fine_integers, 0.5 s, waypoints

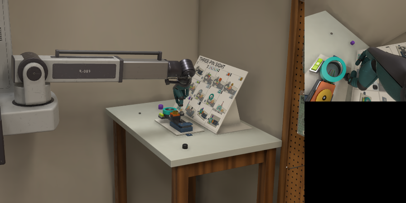R 723 145 73, 7 2 -100, 12 99 3, 6, tips 18 30 104, 18 65 105, 6 36 86, -9 32 78, -19 32 70. Base. Camera -84 -1946 733, 30 91 -28, 95 -31 0
72260,14546,7337,1840,30685,340,591,1762,2964,10430,1782,6492,10531,628,3617,8648,-864,3174,7801,-1858,3193,7046,0,0,0

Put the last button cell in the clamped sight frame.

63959,23330,7012,-212,28334,1524,686,1759,2909,10435,1738,6539,10543,622,3616,8656,-869,3163,7741,-1814,3215,7083,4,1,-5
